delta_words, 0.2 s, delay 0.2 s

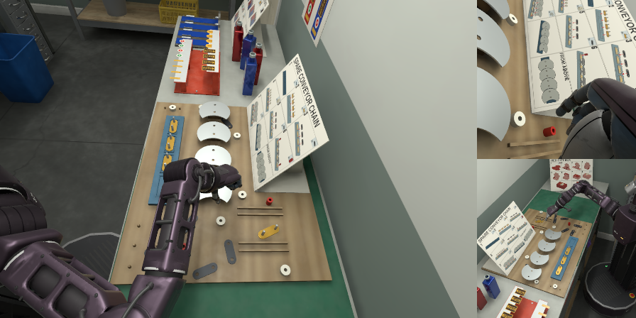R 29 569 338, 25 96 -8, 60 -9 79, 44, tips 12 1 104, 13 78 105, 5 37 62, -8 33 56, -18 33 50. Base. Camera 1527, 8 78 61, 99 -11 0

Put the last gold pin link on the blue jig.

R right 58 down 10 near 32 tipaway 4 cw 14 tipleft 7 open 1t500500500i500500500m500500499r500500500l501500499 B500500500
